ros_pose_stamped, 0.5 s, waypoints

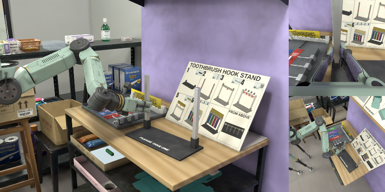R 750 -240 951, 90 26 -34, 28 -96 0, 15. Base. Camera 221 -1261 1350, 44 85 -29, 89 -46 0
pose: {position: {x: 0.7495, y: -0.2395, z: 0.9507}, orientation: {x: -0.810, y: -0.117, z: -0.568, w: 0.081}}
gripper: {position: 0.0154}
base: {forward: 0.0000, left: 0.0000, turn_left: 0.000}

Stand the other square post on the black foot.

pose: {position: {x: 0.7492, y: -0.2397, z: 0.9477}, orientation: {x: -0.812, y: -0.116, z: -0.566, w: 0.083}}
gripper: {position: 0.0336}
